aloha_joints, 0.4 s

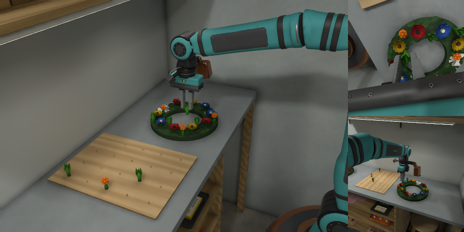R joints -7 -1 105 1 76 88, 634 69 130, 0 1 -100, 99 14 0, 20. Camera 36 915 692, 53 -68 -51, -80 -60 -4
[-0.116, -0.022, 1.839, 0.010, 1.323, 1.543, 0.18]

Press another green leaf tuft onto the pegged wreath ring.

[0.089, -0.010, 1.852, 0.000, 1.299, 1.410, 0.00]
